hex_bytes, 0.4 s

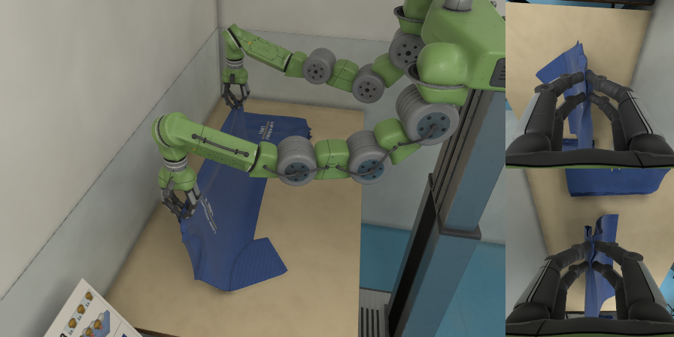R -58 809 1452, 0 100 0, 98 0 -20, 0, tips 18 -3 147, 18 13 147, -18 10 147, -18 -8 147. L -186 808 867, 0 100 0, -98 0 19, 0, tips 18 1 147, 18 -15 147, -18 -12 147, -18 5 146. Base. Camera 1130, 0 61 79, 100 -1 0

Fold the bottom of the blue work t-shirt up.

7F78067A6800800800FFF8008008008008008008008008008008008007FB7FD7B2800800800FFF800800800800800800800800800800800800800800800
